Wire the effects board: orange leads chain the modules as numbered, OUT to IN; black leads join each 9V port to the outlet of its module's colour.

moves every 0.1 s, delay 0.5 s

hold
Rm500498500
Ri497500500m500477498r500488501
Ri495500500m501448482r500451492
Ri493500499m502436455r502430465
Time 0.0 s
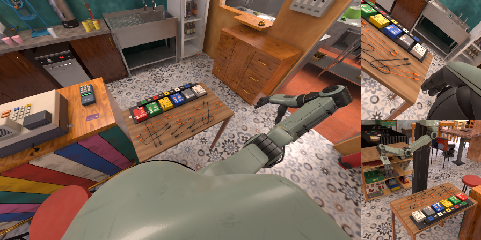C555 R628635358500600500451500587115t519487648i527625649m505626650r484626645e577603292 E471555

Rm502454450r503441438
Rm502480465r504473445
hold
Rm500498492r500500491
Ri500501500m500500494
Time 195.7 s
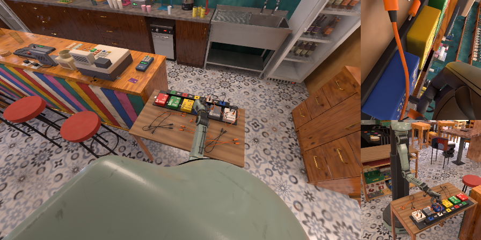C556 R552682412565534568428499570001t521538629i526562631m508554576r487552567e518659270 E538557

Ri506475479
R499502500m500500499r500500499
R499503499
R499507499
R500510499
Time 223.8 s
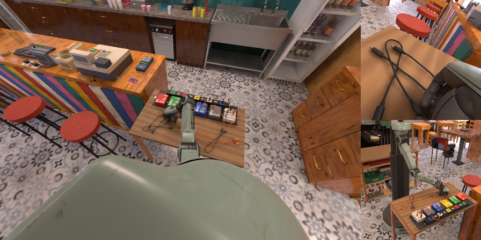C557 R481702383494599484407500536009t522536628i523577630m508552589r487548579e513645300 E538557

R501484493498527502500
R500488492498530502500
R500491492498531502500
R500493492498531503500
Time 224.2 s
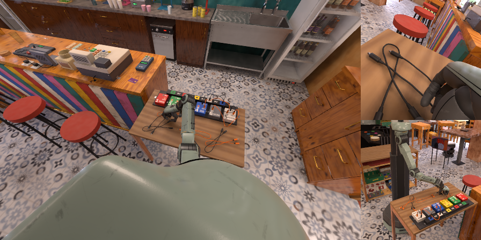C557 R482696382493598484408500540010t522535628i523578630m508552590r487548580e513646298 E538557

R501494491498532503500
R501495491499532503500
R500495491500532503500
R499496491500531503500
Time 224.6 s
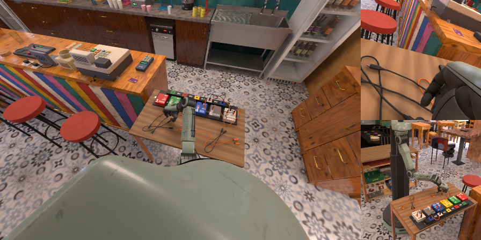C557 R481689380485598485430500572011t522535628i523578630m508552590r487548580e513653286 E538557

R499497491500531503500
R500497491500531503500
R499498491500530503500
R499498492500530502500
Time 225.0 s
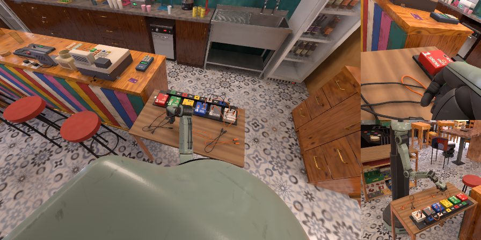C557 R481686376475597493472500596011t522535628i523578630m508552590r487548580e511659271 E538557

R499499492501530502500
R498500492502530502500
R498501491501530502500
R498501491501531502500
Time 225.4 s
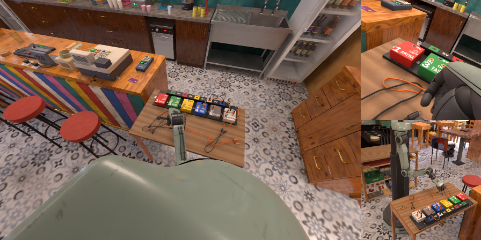C557 R481684373470595507520499598011t522535628i523578630m508552590r487548580e509661259 E538557

R498503492502531502500
R497506492502530501500
R497507493501527501500
R498507495501520501500
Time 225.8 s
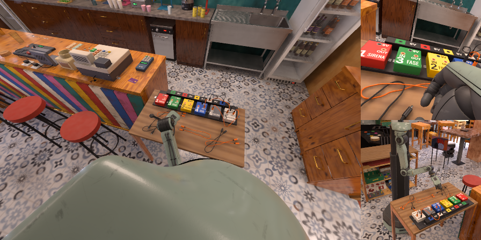C557 R481683370473594522562499579011t522535628i523578630m508552590r487548580e507662255 E538557

R499506497500512500500
R499503498499505500500
hold
hold
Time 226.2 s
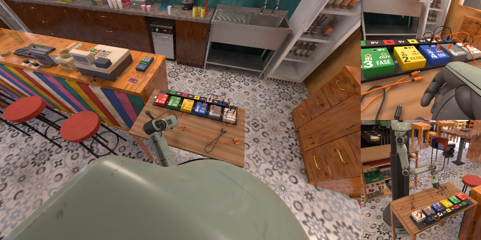C557 R481684367484592536591499542011t522535628i523578630m508552590r487548580e503661258 E538557

R500504505499503500500t500499500i500501500
R500507510498507500500t500498500i500502500
R499511516497511500500
R498515522496515500500
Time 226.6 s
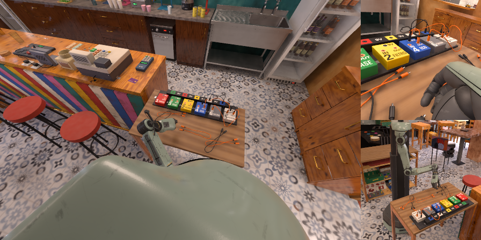C557 R480686365491591540597500522011t522535628i523578630m508552590r487548580e500660261 E538557

R497517524496517500500
R498517523496517500500
R499515518497513500500
R500513512498509500500
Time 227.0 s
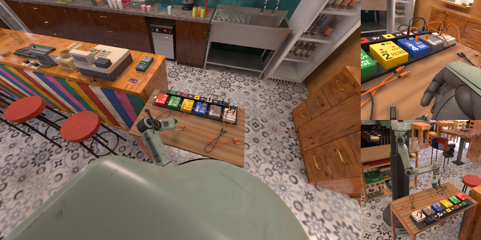C556 R480688367493592539598500517012t522534628i523579630m508552590r487548580e498659265 E538557

R500512506499505500500
R500510502
R500508500
R500505499
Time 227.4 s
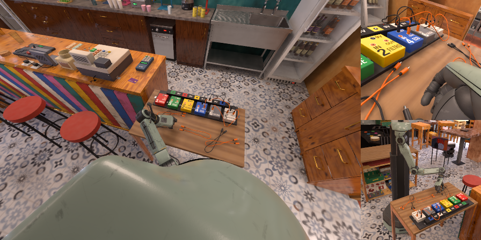C557 R480695377502594534600500493013t522533628i523580630m508552590r487548580e490653281 E538557

R500502500
hold
hold
hold
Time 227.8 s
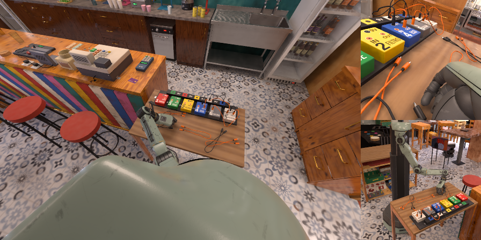C557 R480701380506595532599500484013t522533628i523580630m508552590r487548580e487649287 E538557

Rt500501500i500499500
Rt500504500i500495500
hold
Rt500504500i500495500
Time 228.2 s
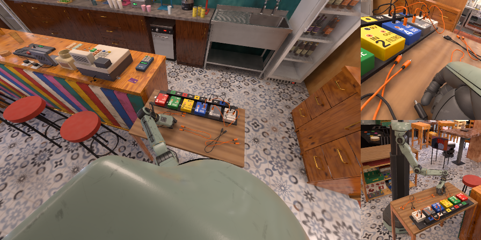C557 R480702380506595532599500484013t522533628i523580630m508552590r487548580e487649287 E538557

Ri501495500
Ri501495500
Rt500497500i501495500
Rt500499500i500499499
